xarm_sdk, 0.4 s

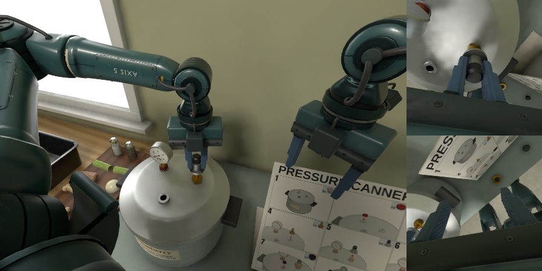R 393 12 1157, 0 0 -100, -32 -95 0, 75. L 353 243 1085, 1 0 -100, 56 -83 0, 21. Base. Head 35 38. Camera 100 49 1417, 65 45 -61, 57 -82 0
right.set_servo_cartesian([393.4, 12.3, 1156.7, -179.8, 0.0, -18.4])
right.set_gripper_position(580)
left.set_servo_cartesian([353.5, 242.6, 1085.5, 179.9, -0.5, 34.3])
left.set_gripper_position(166)
base.move(0.0, 0.0, 0.0)
head.move(34.6, 37.9)

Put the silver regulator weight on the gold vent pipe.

right.set_servo_cartesian([393.4, 12.6, 1156.9, -179.8, 0.0, -18.4])
left.set_servo_cartesian([352.6, 242.0, 1076.0, 179.9, -0.4, 34.3])
left.set_gripper_position(106)
base.move(-0.1, 0.0, 0.0)
